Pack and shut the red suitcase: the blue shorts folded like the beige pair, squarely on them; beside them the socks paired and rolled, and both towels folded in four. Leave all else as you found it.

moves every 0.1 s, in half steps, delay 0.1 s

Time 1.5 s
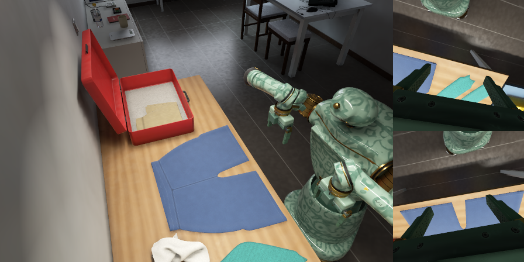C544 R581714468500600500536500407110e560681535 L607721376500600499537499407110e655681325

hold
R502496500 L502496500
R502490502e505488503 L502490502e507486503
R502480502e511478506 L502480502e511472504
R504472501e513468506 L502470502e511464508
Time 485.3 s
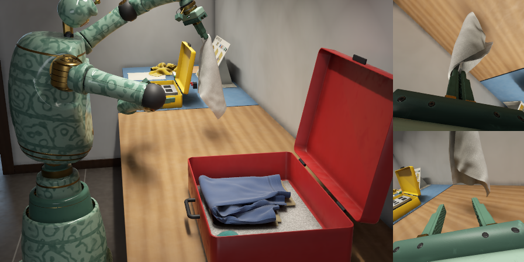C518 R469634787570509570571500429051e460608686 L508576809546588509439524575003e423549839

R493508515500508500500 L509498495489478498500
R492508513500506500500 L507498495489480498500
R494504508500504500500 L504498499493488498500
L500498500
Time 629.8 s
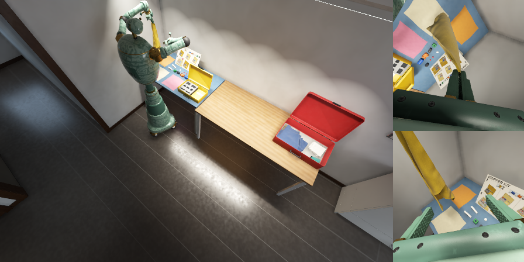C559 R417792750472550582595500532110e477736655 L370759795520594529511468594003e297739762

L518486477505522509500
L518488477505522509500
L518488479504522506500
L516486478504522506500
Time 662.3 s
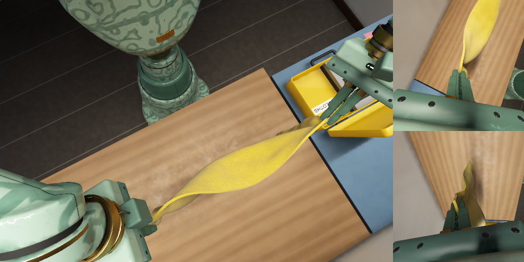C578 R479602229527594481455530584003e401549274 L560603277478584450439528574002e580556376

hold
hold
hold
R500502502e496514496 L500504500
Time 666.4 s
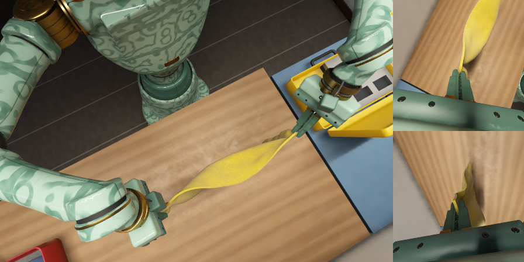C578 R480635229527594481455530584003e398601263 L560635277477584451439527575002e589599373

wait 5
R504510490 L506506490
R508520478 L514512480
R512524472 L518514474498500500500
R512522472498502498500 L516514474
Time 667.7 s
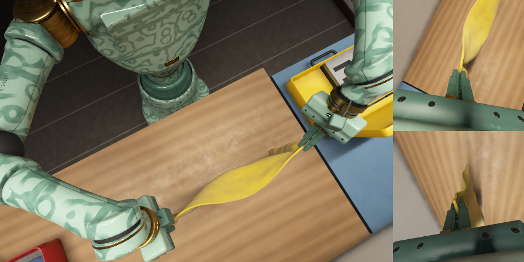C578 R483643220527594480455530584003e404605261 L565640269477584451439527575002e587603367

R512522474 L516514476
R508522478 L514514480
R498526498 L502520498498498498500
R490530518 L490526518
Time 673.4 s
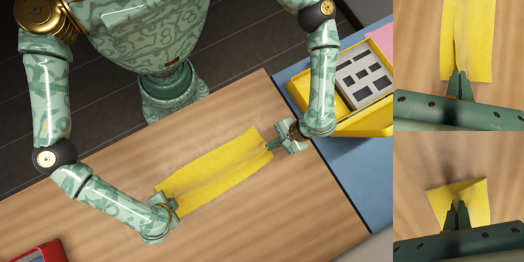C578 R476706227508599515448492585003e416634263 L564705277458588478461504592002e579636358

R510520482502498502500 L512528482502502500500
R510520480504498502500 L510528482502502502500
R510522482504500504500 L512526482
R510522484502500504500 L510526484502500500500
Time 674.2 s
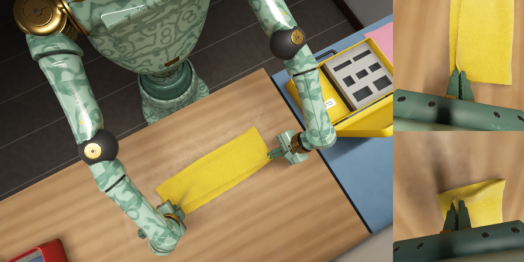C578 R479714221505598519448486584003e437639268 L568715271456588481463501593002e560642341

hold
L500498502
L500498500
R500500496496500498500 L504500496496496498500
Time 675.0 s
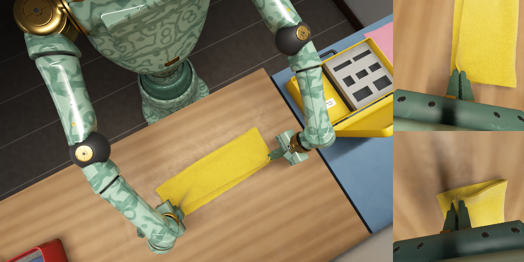C578 R479715220507599514448492585003e432639266 L569715270460589476460506591002e565642346

R500502498498500498500 L500500500
hold
R500498500500500500508 L500498502500500500508
hold
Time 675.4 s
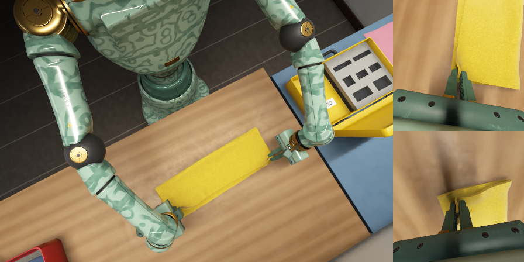C578 R479715219509599511449495586007e429639266 L569715269461588473459510590007e568642349

hold
hold
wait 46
R500498502500500500507 L498498500500500500507
hold
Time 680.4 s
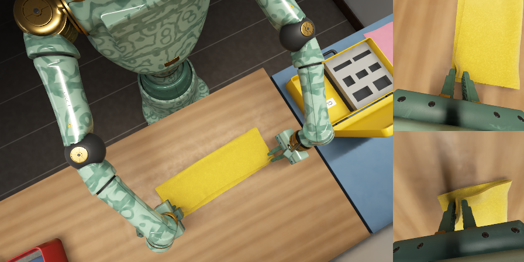C578 R479715219509599511449495586015e430639266 L569715269461588473459510590015e568642349

hold
hold
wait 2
R504498494496502496500 L506498498498498498500
R508498486492502494500 L510496496496498496500
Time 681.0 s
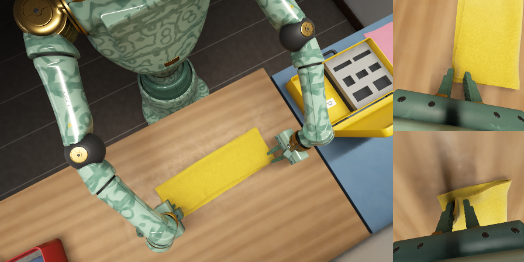C578 R479715219509599511449495586022e430639266 L569715269462588473458510590022e568642349

R508498482490500494500 L512494494494498496500
R508498482490500496500 L512494494494496498500
R510498484492502496500 L512494494494496498500
R510496484492502494500 L512494494494496496500
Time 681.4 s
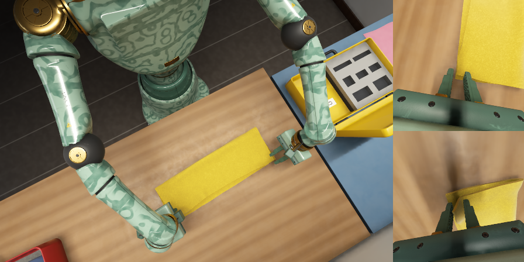C578 R481715215513599504449503586022e429639266 L572714268464588468457514589022e569642350

R508496482490502494500 L512494494494496496500e508492506
R506494482490502494500 L510492496494498498500e510490506
R502482488492500496500 L512480504494498498500
R498466490494500498500 L514466510496496498500
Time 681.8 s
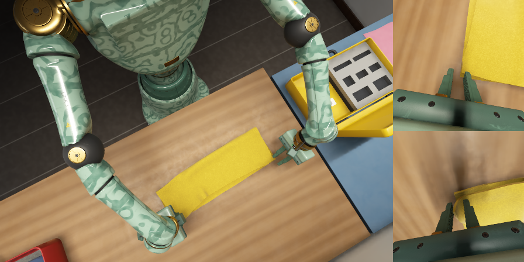C578 R483714212517598498451510587022e429639266 L574713267467587464455519587022e571640351

R494456492496500498500e472470488 L512458514496498498500
R494458494496500498500 L510460514
R494474496498502498500 L506476510498500500500
hold
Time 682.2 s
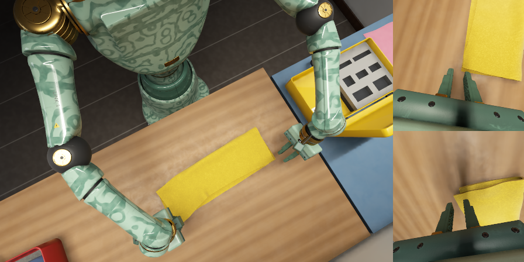C578 R482705210519598494451514586022e423634263 L577705269469587461454522586022e578636357

R500498500 L498500502500500500500
hold
hold
hold
L500498500
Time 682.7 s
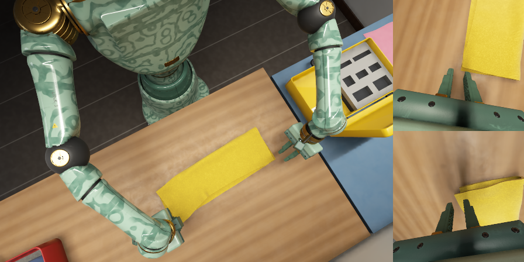C578 R482705210519598495452514586022e422633263 L577705270469587461454522586022e579635358

R498498502498492500503 L498494502500500502506
R496494506498480500500 L494486506498498506500
R494492508498474502500 L492480510496498510507
R492492510496472502500 L490478512496498512500
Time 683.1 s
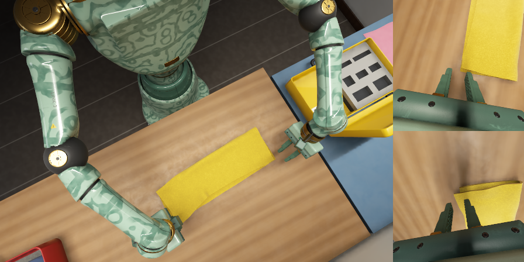C578 R481704210519598495444515581025e421633263 L576703270467586460453522585035e580635359

R492492510496470502504 L490478512498498514506
R492492508498470502500 L490480512498498514500
R494492508498470502503 L488480510498498512506
R494492510496470500500 L490480510496498512500
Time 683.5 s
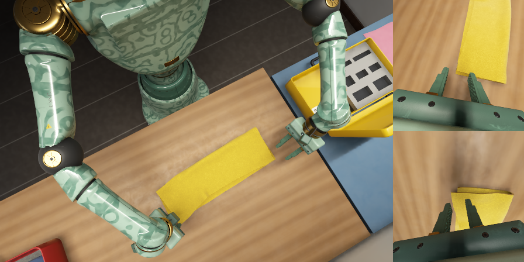C578 R480703212518598497427516566032e419633263 L574699273460581458449519584047e583635364

R492492510496470500500 L490478510496498512506
R492492510498470502500 L492480512498498512500
R492494510498470502505 L490478512498498512507
R494494508496472502500 L490480512496498512500
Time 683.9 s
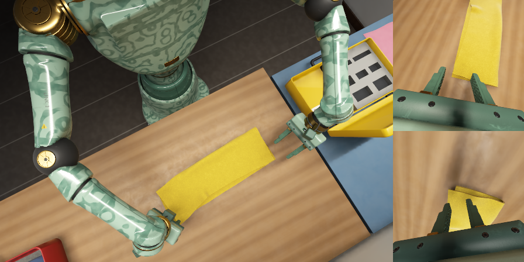C578 R479701214518598498414516548037e416633262 L572695275454576455446516583060e585635368

R492492508496472502500 L490480510496498514506
R492490510498470502500 L490478510498498514500
R494496510498470500504 L482478508496498514506
R494506512498470500500 L468480504494500518500
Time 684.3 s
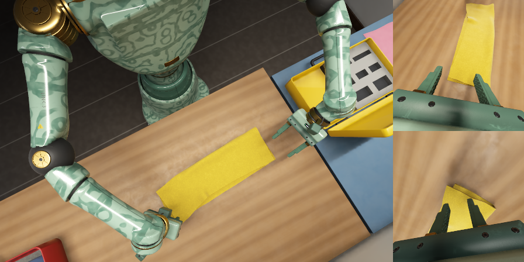C578 R477700216517599499405516527041e414632262 L570690277447570452443513581072e586635372

R494512512498470502500e496502502 L458482500492500520506
R494514512498472502500e498502500 L454480498492502520500
R496512512500472500503e498504502 L454480498490502520507
R494514514500470500500 L454480498490502522500
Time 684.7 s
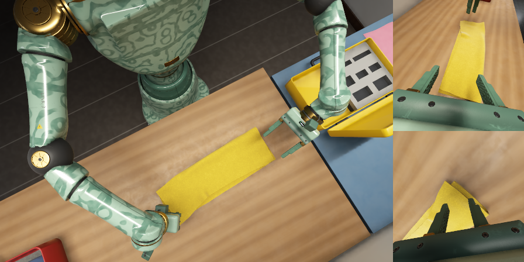C578 R476703218516599501401516506044e413633262 L561686276438560449442510581085e587637374

R496512514498470500500 L456478500492502522506e490534510
R496512514498470502500 L456478500492502522500e488540510
R496512514500470502504 L456480500492502522506e486540508
R494512512500470500500 L456480498490500522500e484540508
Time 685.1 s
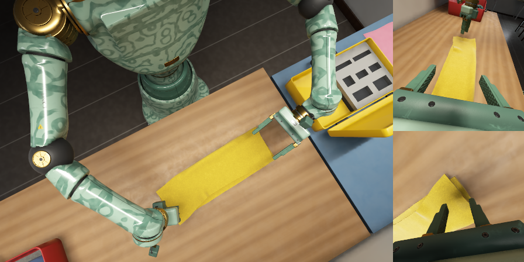C578 R475706221514599504403514483048e412635263 L551682276429545446442506581097e585644376

R494512512498470500500 L456480498490500520507e482538506
R494512512498470502500 L454478500492502520500e482536504
R494514512498470502503 L456478500492502520506e478538504
R496514514500470500500 L458480500490502522500e474542504
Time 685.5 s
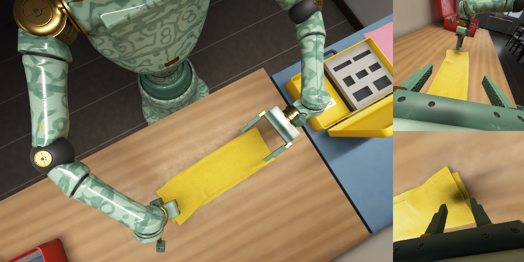C578 R474709223512599505409513461051e411637263 L542678275423531444442502581110e581652377

R496508510500478500500 L468484500492500518500e478534502
R498504506500490500500 L484492500e490518502
hold
hold
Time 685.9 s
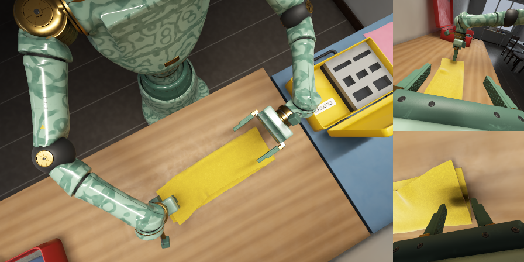C578 R473711225511599506415513449051e411638264 L536675275420521443442500581110e577658378

hold
R498508500
R500518500
R500524502
R500522502
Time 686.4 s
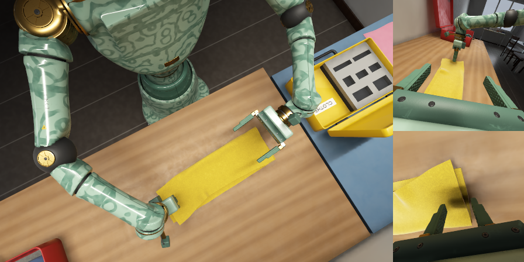C578 R473713225511599507415513450051e412639264 L536675275420521443442500582110e577658378

R500518500
R500514500
R500512500
R500510502
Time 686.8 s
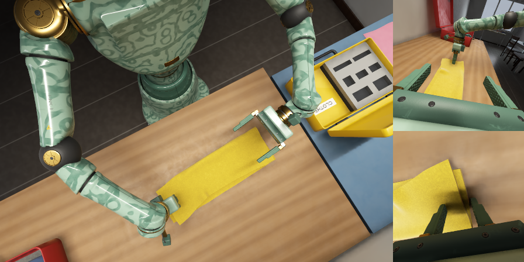C578 R473717225511599507415513450051e413641265 L536675275420521443442500582110e577658378

hold
hold
hold
hold
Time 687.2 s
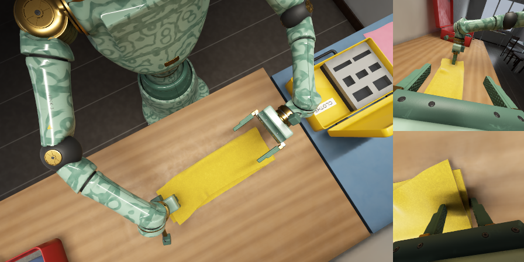C578 R473718225511599506415513450051e413642265 L536675275420521443442500582110e577658378

hold
R500506502500500500495
hold
R502506504502500500496
R504506504
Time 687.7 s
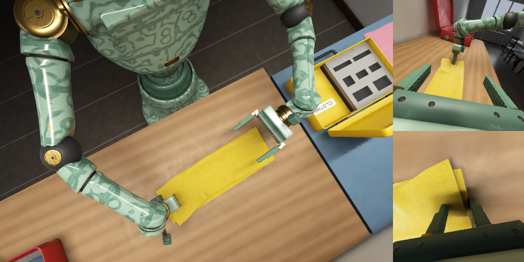C578 R473718225511599506414512450042e413642265 L536675275420521443442500582110e577658378

R504504504500498500495
R506504506
R504504504500500500496
R504504504
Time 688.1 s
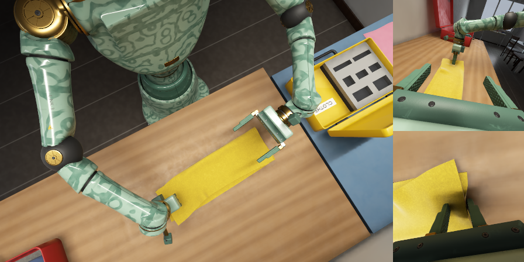C578 R474718225511599506415513449033e414642265 L536675275420521443442500582110e577658378

R504504504500500500495
R504506504
R504506504500500502496
hold
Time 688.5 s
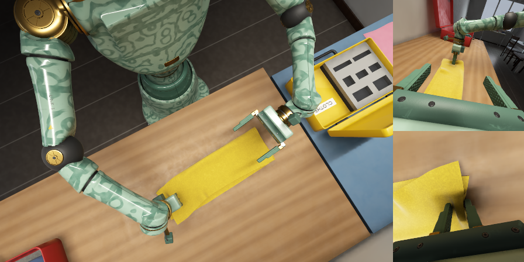C578 R475718226512599506415513449024e414642265 L536675275420521443442500582110e577658378

R504506504500500500495
R504506504500500500500
R502506504500500502495
R504506506
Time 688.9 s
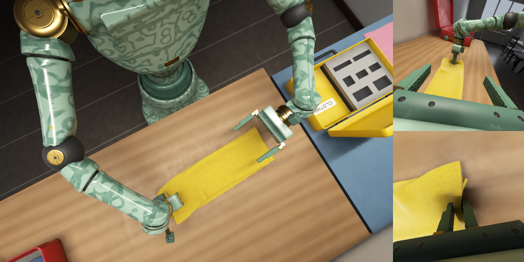C578 R476718226512599506415513450016e415642265 L536675275420521443442500582110e577658378

R504506506500500500494
R504506506
R504506504500500500493
R504506504
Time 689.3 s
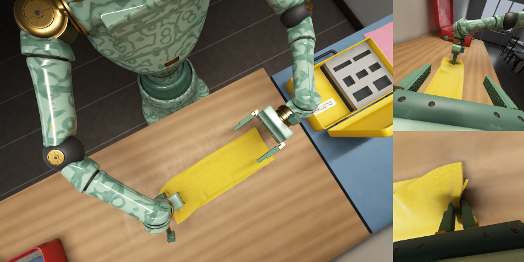C578 R477717227512599506415513450013e415642265 L536675275420521443442500582110e577658378

R504508504502500502494
R506508506502500502494
R506508506500500500494
hold
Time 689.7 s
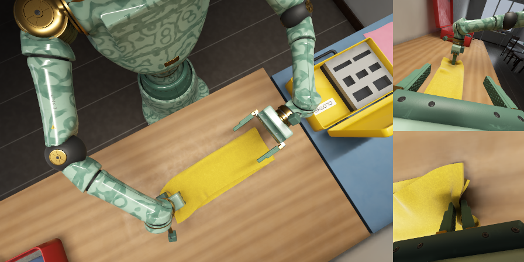C578 R478717227511599506414512450012e416642265 L536675275420521443442500582110e577658378

hold
hold
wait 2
R508488508
R516468512
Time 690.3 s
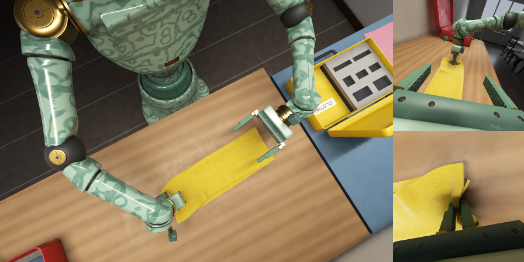C578 R478717227511599506414512450012e416642265 L536675275420521443442500582110e577658378

R520454512
R520450512
R518450512
R518450512
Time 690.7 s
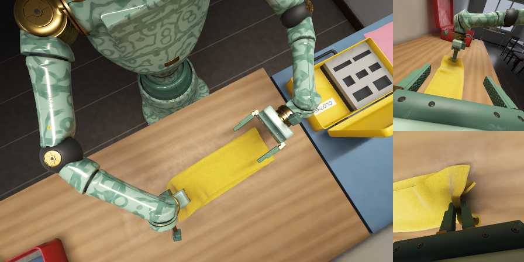C578 R482708230511599506415513450012e416638264 L536675275420521443442500582110e578658378

R518452512e506470492
R518452512
R518452510
R518450510
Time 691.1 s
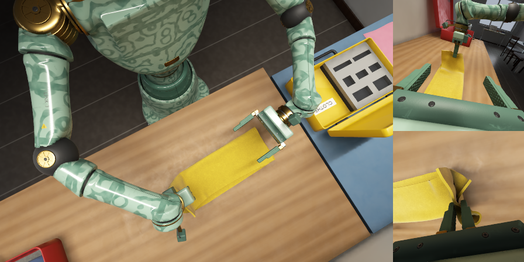C578 R486697233511599506414513450012e416632262 L536675275420521443442500582110e577658378

R512442508496500500500
R506434506494500500500
R502430506492500500500
R502430506492500500500
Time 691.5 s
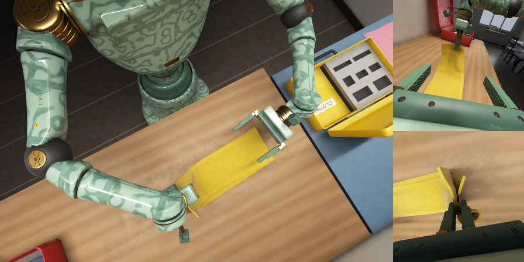C578 R488684234511599503414511449012e416626261 L536675275420521443442500582110e577658378

R502430506492500500500
R502430504492502500500
R502430504492502500500
R502430504492500500500
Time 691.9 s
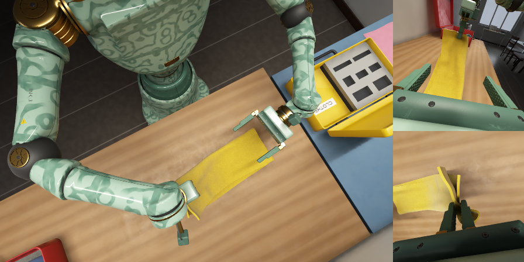C578 R489669235512599496414508450012e414619260 L536675275420521443442500582110e577658378

R502430506492500500500
R500432506492502500500
R494436502494510496500e490456502
R486438498494518494500
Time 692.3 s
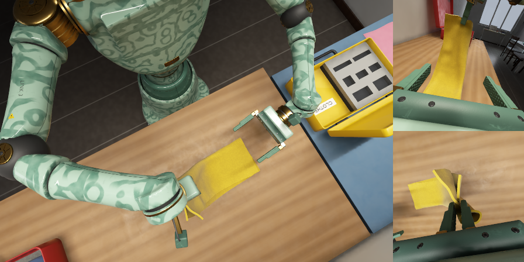C578 R489655236512599490413506450012e413611260 L536675275420521443442500582110e577658378

R480438498494522494500
R480438498494522494500
R480440496494522494500
R480440496494524494500
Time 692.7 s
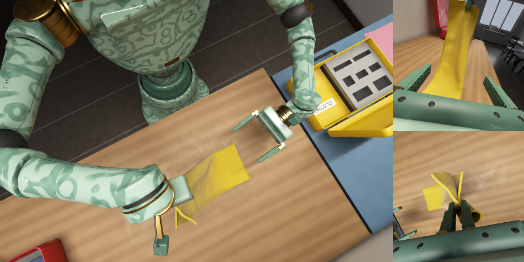C578 R485641236515597484407508464012e408602261 L536675275420521443442500582110e577658378

R480440498494524494500
R480440498494522494500
R480438498494522494500
R480442496494522494500
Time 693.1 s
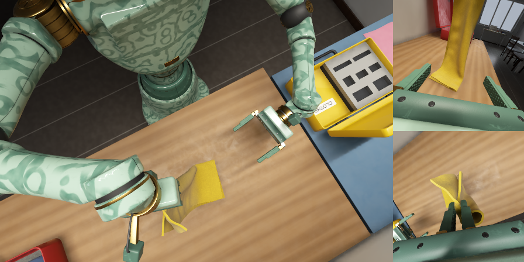C578 R481629235516596477403512480012e404595263 L536675275420521443442500582110e577658378

R482458498496522492500
R486476498500522492500
R488486500502522492500
R490486500500522492500
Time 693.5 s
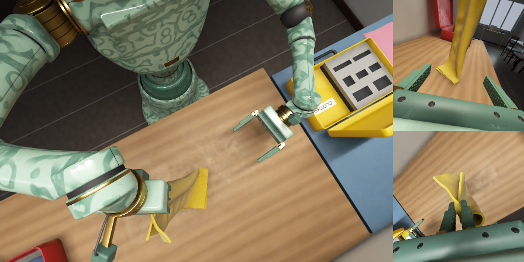C578 R477621234517595473402517497012e401590265 L536675275420521443442500582110e577658378

R488486500500520492500
R488484500500520490500
R488486500502520490500
R488486500502520492500
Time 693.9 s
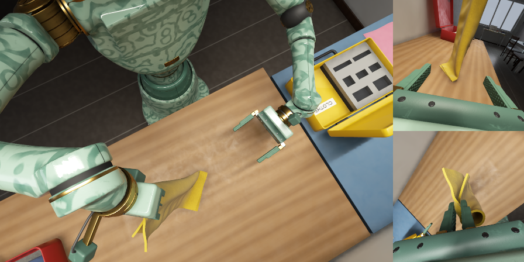C578 R475618234519594470404524512012e398589266 L536675275420521443442500582110e577658378

R488486500502522492500
R488484500500522492500
R488486500500520492500
R488486500500520490500
